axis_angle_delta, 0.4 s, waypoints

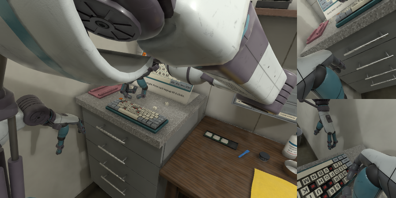R 541 5 926, 1 -8 -100, -23 97 -8, 9, tips 24 38 133, 26 80 136, 8 54 93. L 293 200 782, 2 2 -100, -100 1 -2, 119, tips 22 14 152, 30 -130 154, 6 -130 154. Base. Camera -163 -305 1332, 84 28 -47, 35 -93 7

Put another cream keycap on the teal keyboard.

right position: 7.0 9.1 -0.1; rotation: 0.08 0.04 1.00 32.3; gripper: 0.9; thumb: 0.0 0.0 0.0; index: 0.0 0.0 0.0; middle: 0.0 0.0 0.0
left position: -0.1 0.0 0.0; rotation: -0.97 -0.18 -0.13 0.1; thumb: 0.0 0.0 0.0; middle: 0.0 0.0 0.0
base: 0.0 0.0 0.0
